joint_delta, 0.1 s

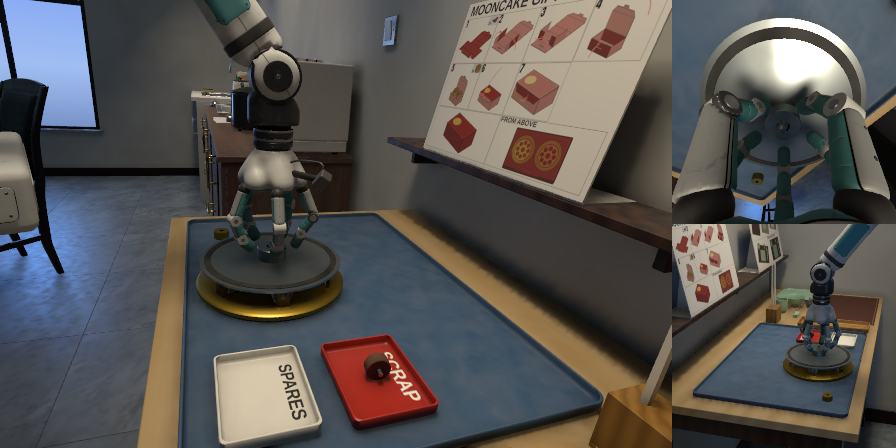R joints 21 20 123 0 37 -164, 464 -159 87, 0 0 -100, -79 61 0, 61, tips 0 -38 146, 36 -12 146, 23 31 146, -23 31 147, -36 -12 146. Torso joints 653. Camera 160 -697 342, 59 73 -34, 79 -61 7

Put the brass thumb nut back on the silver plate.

R489469509503517507498t500502500i499500500m499498500r501498500l502500500
